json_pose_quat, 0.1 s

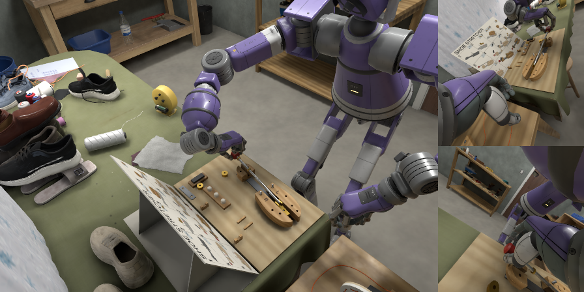R 426 -218 814, -25 4 -97, -95 16 26, 20, tips 15 30 124, 25 65 125, 5 66 125, -10 43 56. L 471 213 870, 0 0 -100, -64 76 0, 42, tips 15 -18 124, 24 -75 126, 6 -75 125, -10 -40 66. Base. Camera 1008 325 1595, -50 -53 -68, -67 74 -8
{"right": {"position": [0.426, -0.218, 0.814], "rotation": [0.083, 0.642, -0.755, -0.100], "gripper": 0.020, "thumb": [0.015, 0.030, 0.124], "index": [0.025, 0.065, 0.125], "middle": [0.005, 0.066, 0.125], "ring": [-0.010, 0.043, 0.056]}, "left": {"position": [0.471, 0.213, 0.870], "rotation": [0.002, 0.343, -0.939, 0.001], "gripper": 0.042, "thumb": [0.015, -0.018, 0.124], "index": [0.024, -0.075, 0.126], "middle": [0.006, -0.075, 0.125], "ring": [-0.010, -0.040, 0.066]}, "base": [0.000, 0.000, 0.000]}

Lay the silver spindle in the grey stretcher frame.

{"right": {"position": [0.426, -0.220, 0.804], "rotation": [0.083, 0.639, -0.758, -0.100], "gripper": 0.006, "thumb": [0.016, 0.061, 0.111], "index": [0.021, 0.049, 0.119], "middle": [0.005, 0.049, 0.118], "ring": [-0.010, 0.042, 0.056]}, "left": {"gripper": 0.043, "thumb": [0.015, -0.017, 0.124], "ring": [-0.010, -0.040, 0.065]}}
